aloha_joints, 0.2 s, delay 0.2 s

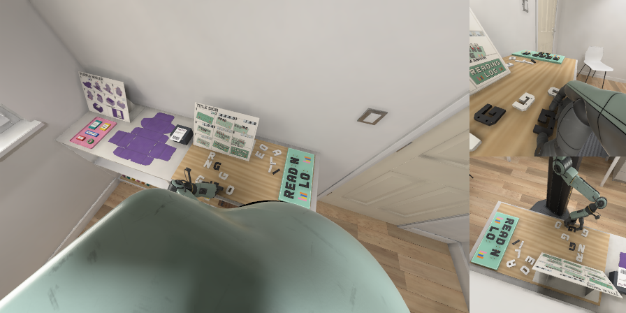R joints -88 9 73 -40 -105 161, 268 376 18, 46 20 -87, 40 -91 0, 35, tips 21 19 135, 20 94 136, 8 53 89, -13 48 80. Torso joints 792. Base. Head 41 58. Camera 82 45 937, 40 34 -85, 65 -76 0
[-1.529, 0.162, 1.271, -0.704, -1.839, 2.814, 0.31, 0.021, 0.019, 0.135, 0.020, 0.094, 0.136, 0.008, 0.053, 0.089, -0.013, 0.048, 0.080, 0.792, 0.000, 0.000, 0.000, 0.708, 1.018]

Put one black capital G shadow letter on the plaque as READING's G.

[-1.528, 0.164, 1.267, -0.704, -1.838, 2.814, 0.26, 0.021, 0.023, 0.133, 0.022, 0.089, 0.133, 0.008, 0.053, 0.088, -0.013, 0.048, 0.079, 0.792, 0.000, 0.000, 0.000, 0.708, 1.018]
